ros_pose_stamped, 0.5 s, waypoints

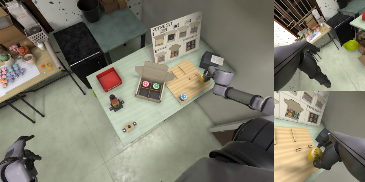R 253 -669 119, 1 0 -100, 57 -82 1, 25, tips 14 18 124, 23 74 126, 5 44 66, -12 41 58, -27 38 53. L 487 386 229, 0 0 -100, -100 0 0, 96, tips 15 12 123, 26 -105 124, 5 -106 125, -16 -106 122, -40 -102 103. Base. Camera 205 -34 930, 29 -22 -93, -60 -80 0
right_pose: {position: {x: 0.2529, y: -0.6688, z: 0.1185}, orientation: {x: 0.954, y: 0.299, z: 0.003, w: 0.002}}
right_gripper: {position: 0.0253}
right_thumb: {thumb_x: 0.0139, thumb_y: 0.0184, thumb_z: 0.1241}
right_index: {index_x: 0.0229, index_y: 0.0738, index_z: 0.1256}
right_middle: {middle_x: 0.0050, middle_y: 0.0437, middle_z: 0.0659}
right_ring: {ring_x: -0.0115, ring_y: 0.0405, ring_z: 0.0578}
right_little: {little_x: -0.0273, little_y: 0.0382, little_z: 0.0534}
left_pose: {position: {x: 0.4869, y: 0.3856, z: 0.2289}, orientation: {x: 0.707, y: -0.707, z: 0.001, w: 0.000}}
left_gripper: {position: 0.0960}
left_thumb: {thumb_x: 0.0150, thumb_y: 0.0120, thumb_z: 0.1231}
left_index: {index_x: 0.0259, index_y: -0.1054, index_z: 0.1244}
left_middle: {middle_x: 0.0050, middle_y: -0.1062, middle_z: 0.1253}
left_ring: {ring_x: -0.0161, ring_y: -0.1063, ring_z: 0.1217}
left_little: {little_x: -0.0397, little_y: -0.1020, little_z: 0.1032}
base: {forward: 0.0000, left: 0.0000, turn_left: 0.000}

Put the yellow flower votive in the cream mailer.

right_pose: {position: {x: 0.2499, y: -0.6365, z: 0.1302}, orientation: {x: 0.932, y: 0.362, z: 0.004, w: -0.003}}
right_gripper: {position: 0.0102}
right_thumb: {thumb_x: 0.0166, thumb_y: 0.0352, thumb_z: 0.1209}
right_index: {index_x: 0.0220, index_y: 0.0576, index_z: 0.1216}
right_middle: {middle_x: 0.0050, middle_y: 0.0447, middle_z: 0.0629}
right_ring: {ring_x: -0.0116, ring_y: 0.0431, ring_z: 0.0555}
right_little: {little_x: -0.0274, little_y: 0.0398, little_z: 0.0511}
left_pose: {position: {x: 0.4868, y: 0.3862, z: 0.2289}, orientation: {x: 0.707, y: -0.707, z: 0.000, w: 0.000}}
